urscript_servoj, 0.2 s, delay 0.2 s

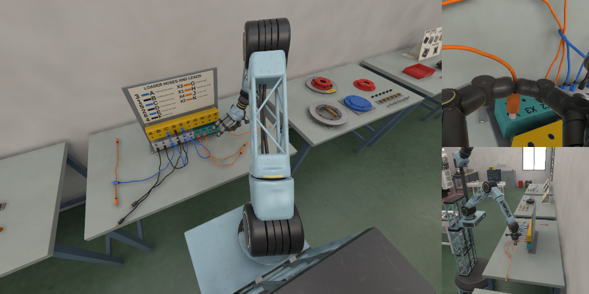R joints 21 46 -7 98 34 55 -147, 681 -182 135, -2 44 -90, -11 89 43, 0, tips 0 -13 158, 30 95 176, 0 9 161, -30 94 177. Torso joints 619. Base. Camera 9 171 914, 57 -25 -78, -41 -91 0
servoj([0.3619, 0.7953, -0.1203, 1.7126, 0.5972, 0.9596, -2.5704])
rq_move(255)
set_thumb([0.000, -0.013, 0.158])
set_index([0.030, 0.095, 0.176])
set_middle([0.000, 0.009, 0.161])
set_ring([-0.030, 0.094, 0.177])
set_torso([0.619])
set_base([0.000, 0.000, 0.0000])

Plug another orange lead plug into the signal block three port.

servoj([0.3110, 0.8956, -0.0439, 1.7412, 0.7380, 0.7764, -2.5441])
set_thumb([0.000, 0.008, 0.143])
set_middle([0.000, -0.023, 0.136])
set_ring([-0.030, 0.095, 0.176])
set_base([0.000, 0.000, 0.0001])
